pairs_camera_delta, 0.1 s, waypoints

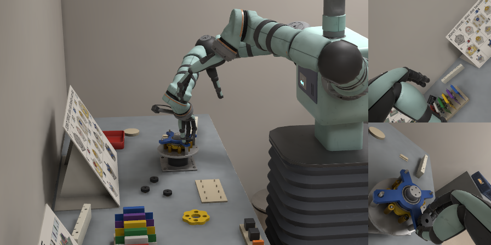R 9 55 2039, 0 94 34, 44 -31 84, 20, tips 14 23 104, 18 56 105, 3 55 105. L 41 -67 1532, -1 94 34, 99 -3 11, 81, tips 13 10 103, 18 -89 104, 3 -90 105. Base. Camera 859, 0 -94 -34

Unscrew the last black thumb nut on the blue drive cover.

R: position x=+0 y=+0 z=+0 rotation rx=+0.0 ry=+2.1 rz=+0.7 grip=-2 thumb thumb_x=+0 thumb_y=+0 thumb_z=+0 | L: position x=+0 y=+0 z=+0 rotation rx=+0.0 ry=+0.1 rz=-0.1 | base forward=+1 left=+1 turn_left=+0.0
